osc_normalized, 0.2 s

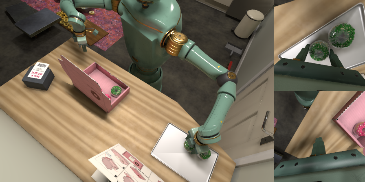R 440 -172 109, -1 0 -100, 46 89 0, 0. L 370 647 25, 0 -1 -100, 52 85 0, 63. Base. Camera 766 557 873, -41 -33 -85, -73 68 8

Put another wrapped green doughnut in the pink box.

[0.005, -0.010, 0.002, 0.000, 0.000, 0.000, 1.00, 0.021, -0.047, 0.225, -0.001, 0.001, 0.035, -0.11, 0.000, 0.000, 0.000]
